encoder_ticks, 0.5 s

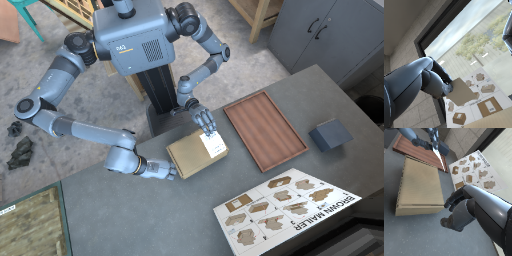R joints 74 58 -70 102 93 -50 -9, 604 -49 955, 1 0 -100, 41 91 0, 27, tips 17 25 123, 26 69 124, 6 69 125, -15 69 121. L joints -3 38 -34 141 113 65 -104, 522 164 1000, 91 22 -35, -33 -12 -94, 0, tips 17 -40 122, 24 -52 124, 6 -54 123, -13 -49 120. Torso joints 621. Base. Camera 770 68 1690, -38 5 -92, 30 95 -7
2886,2707,1255,3211,3110,1478,1951,27,17,25,123,26,69,124,6,69,125,-15,69,121,2016,2484,1664,3651,3333,2784,864,0,17,-40,122,24,-52,124,6,-54,123,-13,-49,120,621,0,0,2048

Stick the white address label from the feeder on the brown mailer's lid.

2887,2705,1255,3211,3109,1478,1952,28,17,25,124,25,69,124,6,69,125,-15,69,121,2067,2356,1535,3597,3268,2827,813,0,18,-48,120,23,-45,122,6,-50,121,-13,-49,120,621,0,0,2048
